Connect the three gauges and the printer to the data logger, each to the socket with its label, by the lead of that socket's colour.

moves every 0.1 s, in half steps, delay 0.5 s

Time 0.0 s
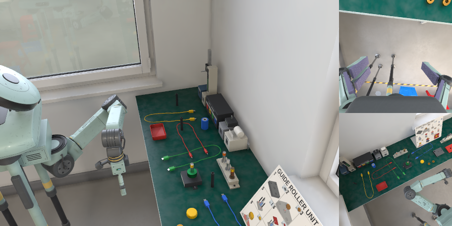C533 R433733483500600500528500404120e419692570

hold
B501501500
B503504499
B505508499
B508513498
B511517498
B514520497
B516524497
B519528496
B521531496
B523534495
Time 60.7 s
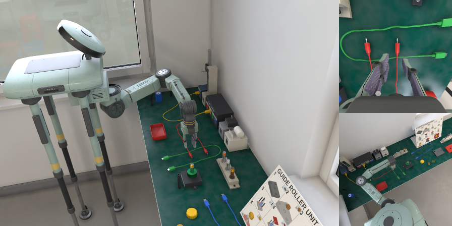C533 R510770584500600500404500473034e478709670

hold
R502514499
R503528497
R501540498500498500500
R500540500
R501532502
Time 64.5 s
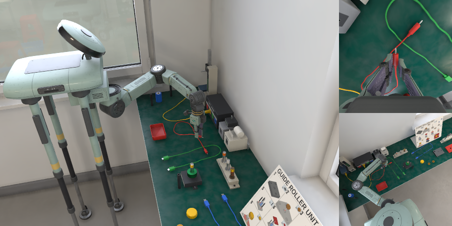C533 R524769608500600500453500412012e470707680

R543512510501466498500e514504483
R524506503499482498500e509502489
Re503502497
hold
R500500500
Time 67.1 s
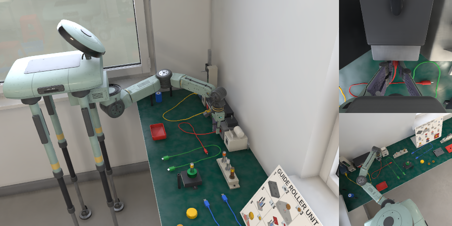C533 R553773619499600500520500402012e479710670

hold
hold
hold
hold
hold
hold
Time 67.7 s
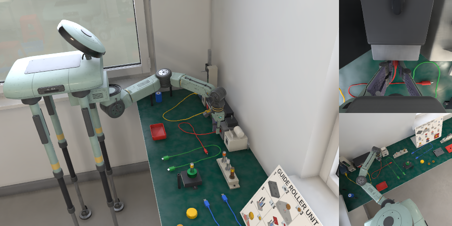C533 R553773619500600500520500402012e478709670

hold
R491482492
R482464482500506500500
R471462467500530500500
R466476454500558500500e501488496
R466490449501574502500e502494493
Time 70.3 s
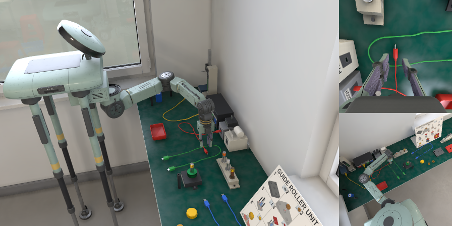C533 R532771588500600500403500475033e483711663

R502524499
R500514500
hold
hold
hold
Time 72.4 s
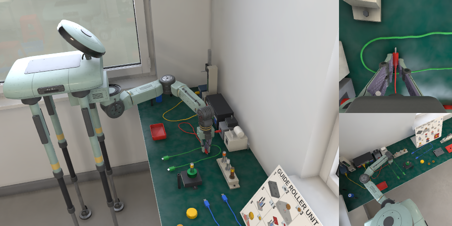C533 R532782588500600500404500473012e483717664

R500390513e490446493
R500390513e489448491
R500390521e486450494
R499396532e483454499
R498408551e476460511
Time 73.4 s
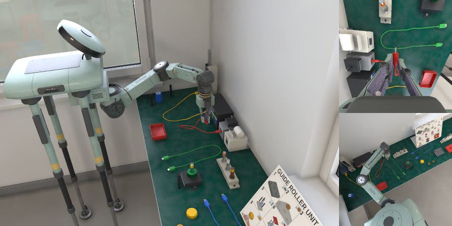C533 R532731595500600500404500473012e477693663

R496526607502470501500e456514557
R496530607501458502500e453514553
R496532607500450500500e452510549
R497532605500446500500
R497534605500442500500
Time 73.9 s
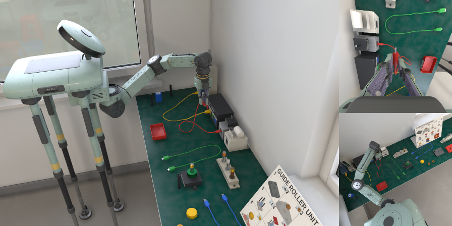C533 R531719618500600499404500472012e467689675

R497536605500440500500e460512535
R497544603502438499500e458512533
R497552597502440499500e465518529
R498566586500440500500e471526527
R502576577500440500500e478530523
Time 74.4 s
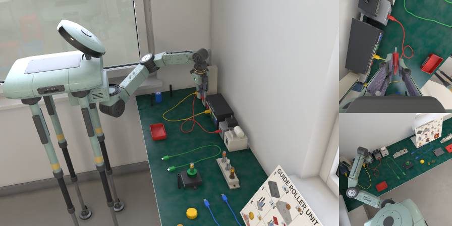C533 R530727646500600500422500438012e455692689

R504588563502442499500e483534520
R504596549502446499500e489542518
R504602534500452500500e494544514
R506598521500458500500
R505580509502472499500
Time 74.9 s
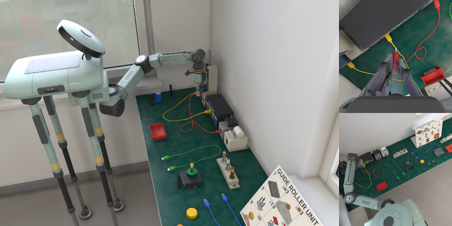C533 R530740672500600499466499406012e445698698

R505556503502486499500
R502530501
hold
hold
hold
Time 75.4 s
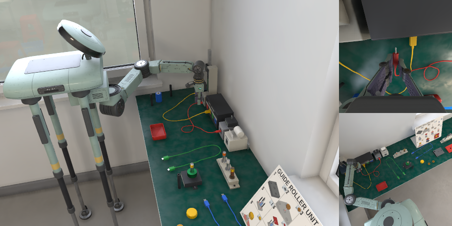C533 R531765684499600500513500401012e443709702

hold
R511500501498498499500
R521500502
R524500503500498500500
R520500503
R520500505e516492489
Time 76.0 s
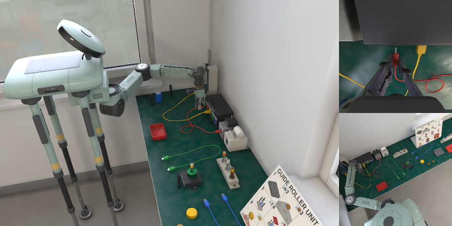C533 R532773685500600500519501402012e443713702

R522500504e518494489
R524500505501500498500
R526500505501500496500
R524500505502500493500
R524500503
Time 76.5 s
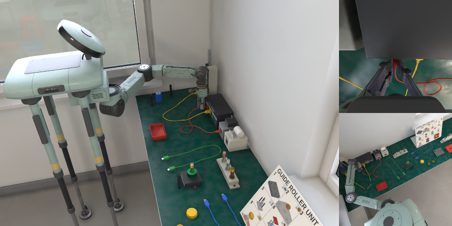C533 R536773685500600500520500402012e447714700

hold
R520500505500500492500
R520500505
hold
R520500503502500493500
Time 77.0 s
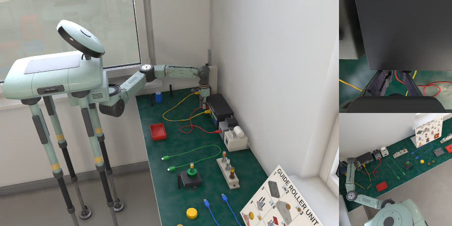C533 R539773686499600500520500402012e450713698

R513500502503500495500
R504500501501500498500
R500500500
R498500499
hold
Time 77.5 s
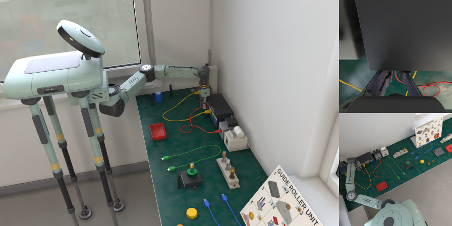C533 R539773686499600499520500402012e451713698

hold
R500500500500500500522
hold
hold
R500500500
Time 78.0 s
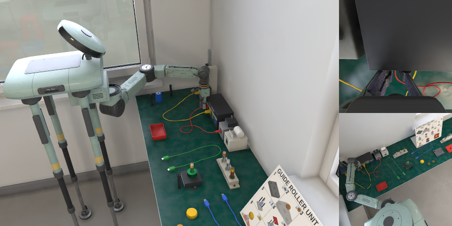C533 R539773686500600500521500402012e450713699

hold
hold
hold
hold
R491480492
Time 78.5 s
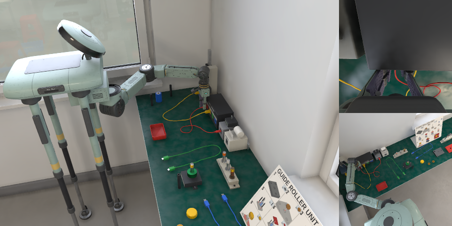C533 R539773686500600500521500402025e450713699

R482462480500504500500
R466456456500524500500e478472509
R454466430498544501500e474474510
R449484413498560501500
R449498404500568500500
R449502404501574502500
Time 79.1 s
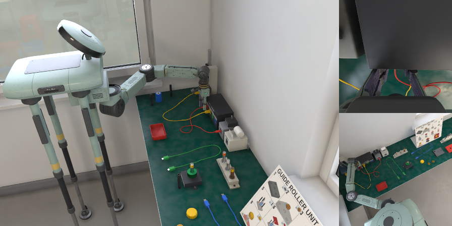C533 R539772685500600500521500402034e449713699

R450504406499576502500e502500499
R452504408499578502500
R453504410498580501500
R453504412498578501500e515510494
R454504413499578502500e522508489
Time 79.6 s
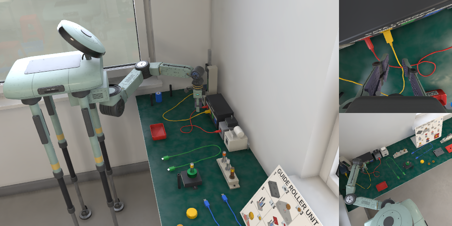C533 R527765667501600500480500402034e443709701

R454504413501578502500e527504486
R457504419500576500500e527506486
R455504417498578501500
R454502415499576502500
R454504415499576502500e544512473
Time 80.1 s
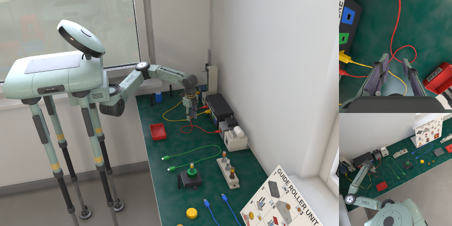C533 R515766644500600500422500438034e445710701

R454504413498576501500e545504468
R453504410498578501500
R453504410500576500500
R452504408500574500500
R449504404500572500500e564500433
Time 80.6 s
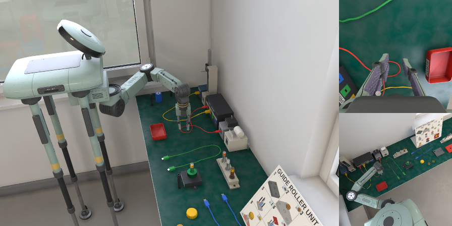C533 R502766621500600500400500505034e453712696

R450506406498568501500e560498428
R451510410498560501500
R460516426498540501500
R472518448500520500500
R486512473
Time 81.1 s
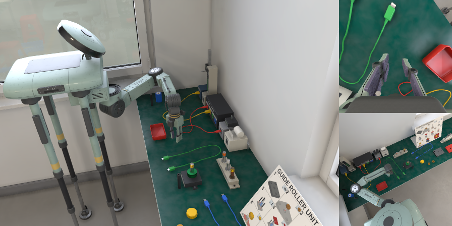C533 R490768598500600501427500568034e468714685

hold
hold
hold
R502514499
R502528499
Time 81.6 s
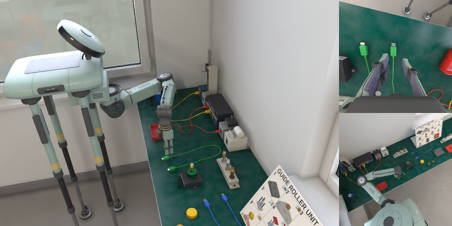C533 R479771577500600501463500593034e481715667

R502538499499502502500
R500538500
R500534500500500500500
R501526502
hold
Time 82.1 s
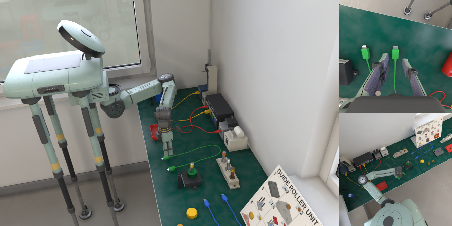C533 R478772576500600500463500593034e482715666

R500504500
hold
hold
R500500500500500500466
hold
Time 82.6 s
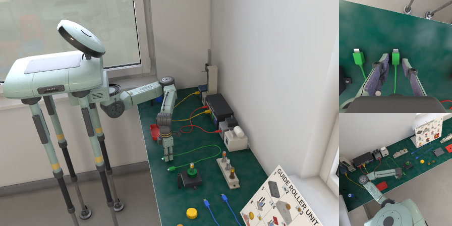C533 R478781576500600500464500593034e482721666

hold
hold
hold
hold
hold
hold
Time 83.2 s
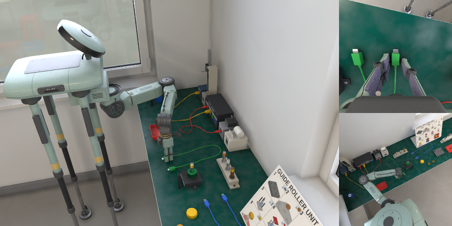C533 R478782576500600500464500593027e482721666

hold
hold
R500476500e499480502
R500452500500496500500
R502432499500476500500
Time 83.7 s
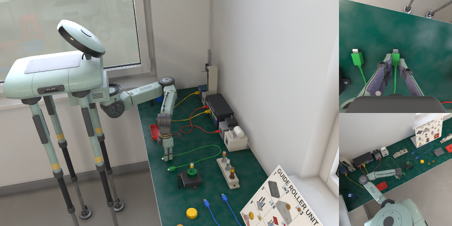C533 R478782576500600500464500593017e482721666

R507422502500454500500
R518422503500440500500e492448500
R529432506500436500500e488448503
R545450510501434502500e488458503
R554468513500434500500e488472510
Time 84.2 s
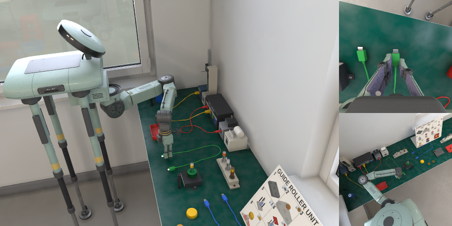C533 R478775576500600500461500592017e482718666

R560486514500434500500e490480509
R560500514500434500500e493488506
R560510514500434500500e496490501
R560514514499434498500e496492501
R558516514501434498500e498494501
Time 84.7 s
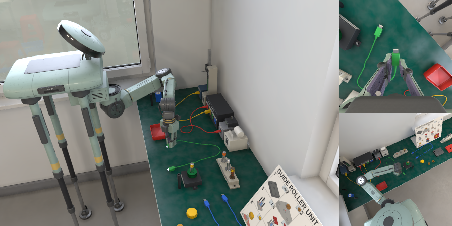C533 R486758578499600500419500558017e479706667

R558516512499434498500e499494498
R556516513500434500500
R556516513500434500500
R558516512499434498500
R555516511501436498500e505498490
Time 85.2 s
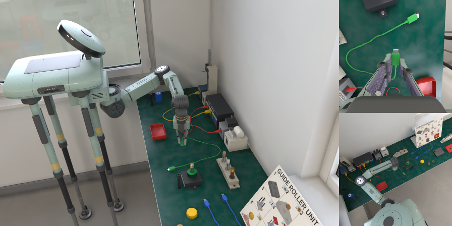C533 R502759581500600500400500502017e478703668

R556516513502436499500e505492488
R558516512500434500500
R558516514499434498500
R560518514499434498500
R562518513500436500500e511504480
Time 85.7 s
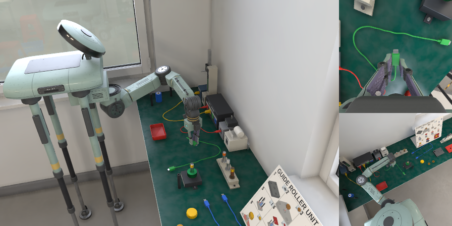C533 R517763585500600500417500444017e479703667

R567518514500436500500e514504475
R569518515501436498500e515506473
R567518516501440498500e515510473
R558516512499452498500e514510475
R543512510499466498500
